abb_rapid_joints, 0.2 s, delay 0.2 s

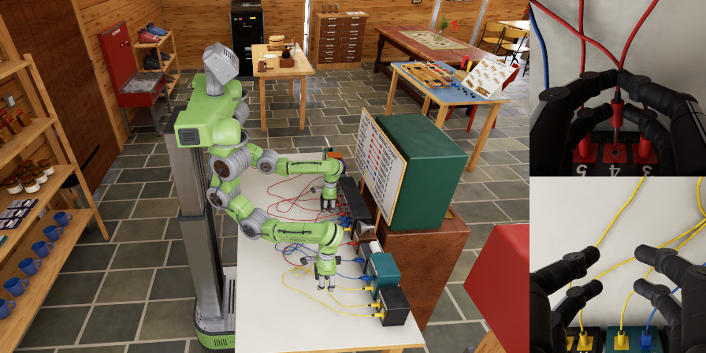R joints 34 -18 61 71 118 151 -7, 400 -414 898, 0 0 -100, 0 100 0, 31, tips 18 -23 147, 18 23 146, -18 23 147, -18 -24 147. L joints -18 -2 58 43 45 -126 -27, 512 57 846, -3 0 -100, -1 100 0, 0, tips 19 4 145, 18 -5 145, -18 -11 145, -18 11 145. Torso joints 730. Base. Camera 170 -1158 1918, 2 82 -57, 100 -5 -3
T_ROB_R: MoveAbsJ [34.1,-17.9,61.1,71.0,117.6,150.7,-6.6], vmax, fine, tool0;
T_ROB_R: g_MoveTo 30.6;
T_ROB_R: Set_thumb [18.4,-23.3,146.5];
T_ROB_R: Set_index [18.4,23.3,146.5];
T_ROB_R: Set_middle [-18.4,23.4,146.6];
T_ROB_R: Set_ring [-18.4,-23.6,146.6];
T_ROB_L: MoveAbsJ [-17.8,-2.2,58.3,43.3,45.0,-126.1,-27.3], vmax, fine, tool0;
T_ROB_L: g_MoveTo 0.0;
T_ROB_L: Set_thumb [18.6,4.1,144.7];
T_ROB_L: Set_index [18.4,-4.7,145.1];
T_ROB_L: Set_middle [-18.4,-11.1,145.0];
T_ROB_L: Set_ring [-18.4,11.0,145.3];
Set_torso [729.8];
Set_base [0.0,0.0,0.0];

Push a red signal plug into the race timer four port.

T_ROB_R: g_MoveTo 30.4;
T_ROB_R: Set_thumb [18.4,-23.5,146.6];
T_ROB_R: Set_index [18.4,22.9,146.4];
T_ROB_R: Set_middle [-18.4,23.5,146.5];
T_ROB_R: Set_ring [-18.4,-23.2,146.5];
T_ROB_L: MoveAbsJ [-17.4,0.0,56.9,42.2,44.7,-125.0,-27.8], vmax, fine, tool0;
T_ROB_L: Set_thumb [18.5,-26.3,122.7];
T_ROB_L: Set_index [18.4,37.8,108.8];
T_ROB_L: Set_middle [-18.4,33.2,111.6];
T_ROB_L: Set_ring [-18.4,-33.8,110.8];
Set_base [0.2,0.0,0.0];
